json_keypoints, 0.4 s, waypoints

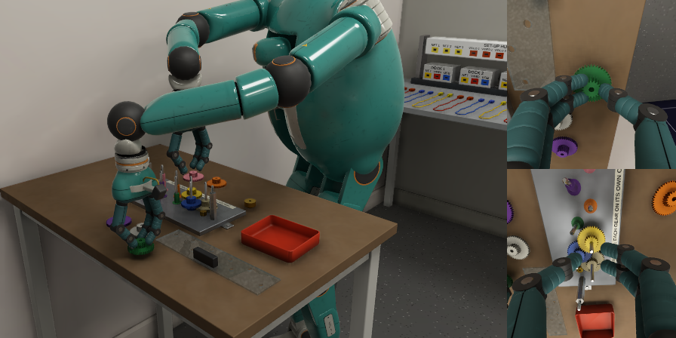R 437 165 106, -1 0 -100, -91 -41 1, 21, tips 0 -20 145, 12 19 147, -12 18 146. L 595 337 37, -1 0 -100, 91 41 -1, 10, tips 0 16 145, 12 -12 146, -12 -10 146. Base. Camera 741 1223 506, -38 -86 -35, -92 40 0
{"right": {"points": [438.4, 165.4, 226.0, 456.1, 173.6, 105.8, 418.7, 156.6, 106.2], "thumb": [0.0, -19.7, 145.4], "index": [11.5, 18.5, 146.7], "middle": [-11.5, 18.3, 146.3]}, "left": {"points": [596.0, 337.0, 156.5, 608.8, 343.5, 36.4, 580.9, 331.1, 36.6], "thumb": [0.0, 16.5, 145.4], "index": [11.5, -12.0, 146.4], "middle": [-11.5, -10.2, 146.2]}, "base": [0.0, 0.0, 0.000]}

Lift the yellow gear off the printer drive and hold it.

{"right": {"points": [439.5, 166.8, 181.6, 456.7, 175.1, 61.4, 419.3, 157.7, 61.9], "thumb": [0.0, -19.8, 145.4], "index": [11.5, 18.2, 146.6], "middle": [-11.5, 17.9, 146.2]}, "left": {"points": [595.7, 337.1, 142.1, 603.5, 341.3, 22.0, 585.2, 333.2, 22.2], "thumb": [0.0, 8.6, 142.5], "index": [11.5, -5.9, 144.3], "middle": [-11.5, -4.5, 143.7]}, "base": [0.0, -0.1, 0.000]}
